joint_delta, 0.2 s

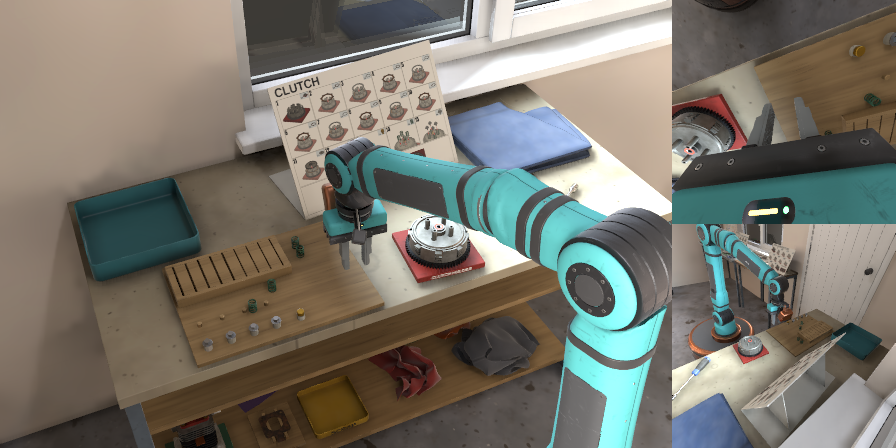R joints 7 -1 112 0 69 19, 621 -67 94, 0 -1 -100, 43 90 0, 29. Camera -161 671 1103, 57 -50 -65, -68 -74 -2

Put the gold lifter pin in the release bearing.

R420513504506483578500
